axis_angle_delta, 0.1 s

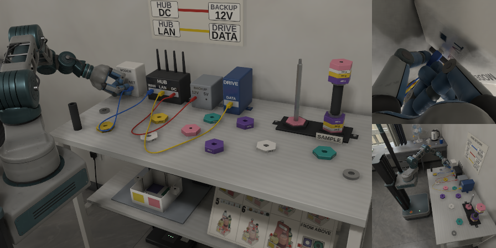R 674 169 854, 49 -72 -49, 10 -52 85, 0, tips 0 -20 160, -23 0 91, 0 -17 118, 9 0 141. Base. Camera -444 -808 1442, 75 48 -47, 50 -86 -7

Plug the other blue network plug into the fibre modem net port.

position: 0.7 0.0 -0.1; rotation: 0.36 -0.70 0.62 0.4; thumb: 0.0 3.0 -1.8; index: -0.1 0.0 0.8; middle: 0.0 -0.8 -1.5; ring: -1.0 0.0 0.9
base: 0.0 0.0 0.0
